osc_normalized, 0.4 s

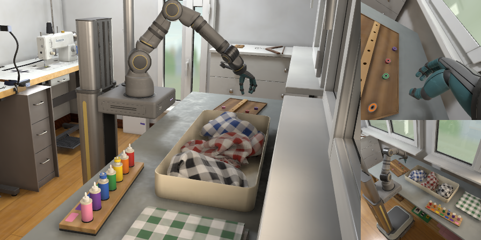R 527 183 150, 3 3 -100, 74 67 4, 29, tips 12 18 105, 20 60 105, 5 60 105. Base. Camera 724 -1535 580, -27 91 -32, 95 30 2

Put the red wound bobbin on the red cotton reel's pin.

[-0.023, 0.496, -0.302, -0.003, -0.008, 0.328, 0.28, 0.000, 0.000, 0.000, 0.000, 0.000, 0.000, 0.000, 0.000, 0.000, 0.000, 0.000, 0.000]
